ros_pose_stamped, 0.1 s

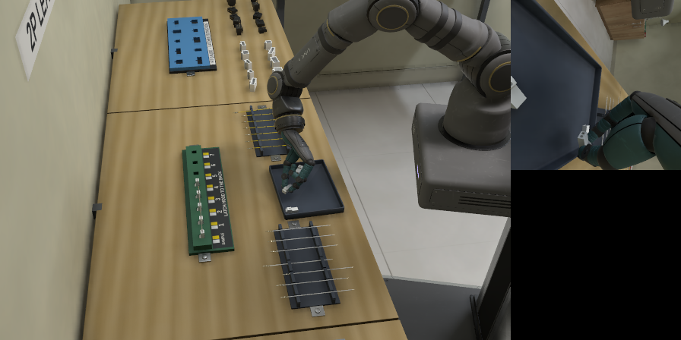R 442 134 837, 34 52 -79, -83 55 0, 0, tips 13 31 104, 14 50 106, 5 37 58. Base. Camera 364 1084 1647, 12 -77 -63, -99 -16 0
pose: {position: {x: 0.4422, y: 0.1344, z: 0.8366}, orientation: {x: -0.445, y: 0.833, z: 0.157, w: 0.288}}
gripper: {position: 0.0000}
thumb: {thumb_x: 0.0125, thumb_y: 0.0311, thumb_z: 0.1044}
index: {index_x: 0.0135, index_y: 0.0495, index_z: 0.1058}
middle: {middle_x: 0.0053, middle_y: 0.0368, middle_z: 0.0579}
base: {forward: 0.0000, left: 0.0000, turn_left: 0.000}

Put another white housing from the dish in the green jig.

pose: {position: {x: 0.4545, y: 0.1280, z: 0.8469}, orientation: {x: -0.361, y: 0.899, z: 0.092, w: 0.229}}
gripper: {position: 0.0004}
thumb: {thumb_x: 0.0132, thumb_y: 0.0363, thumb_z: 0.1029}
index: {index_x: 0.0141, index_y: 0.0444, index_z: 0.1041}
middle: {middle_x: 0.0052, middle_y: 0.0367, middle_z: 0.0585}
base: {forward: 0.0001, left: 0.0000, turn_left: 0.000}
